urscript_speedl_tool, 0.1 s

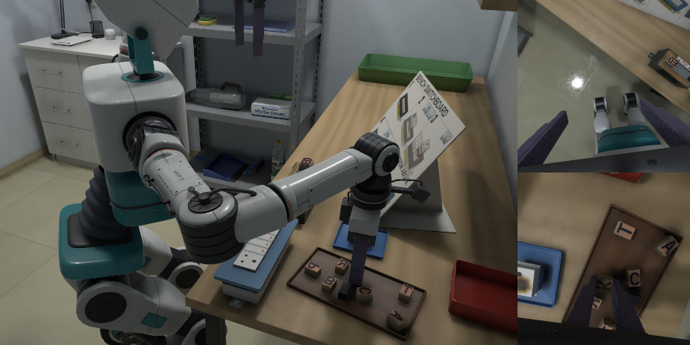R 197 571 624, 0 100 0, -32 0 -95, 27. L -27 256 1166, 0 100 0, 38 0 -93, 128. Base. Camera 595, 0 49 87, 100 -1 0

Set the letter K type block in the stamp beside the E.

speedl(in_tool([0.000, 0.000, -0.058, 0.00, 0.00, 0.00]), a=5) # right
rq_move(218) # right
speedl(in_tool([0.000, 0.000, 0.000, 0.00, 0.00, 0.00]), a=5) # left
rq_move(0) # left
set_base([0.000, 0.000, 0.00])
